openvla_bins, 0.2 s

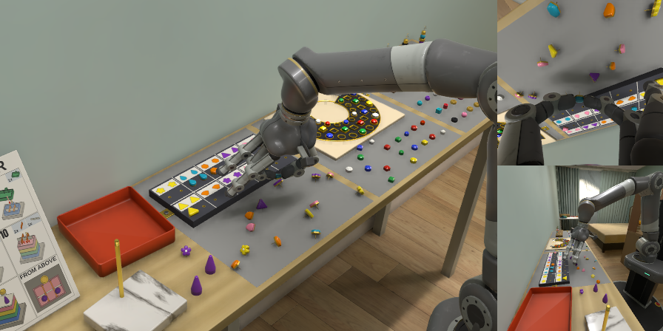R 61 23 1437, -16 68 71, -94 11 -31, 12, tips 0 -20 158, 30 113 166, 0 16 160, -30 116 165. Base. Camera 939, 5 -80 -59

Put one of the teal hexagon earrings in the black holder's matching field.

130 107 158 157 89 116 0 128 128 128 128 128 128 128 128 128 128 128 128 128 128 128
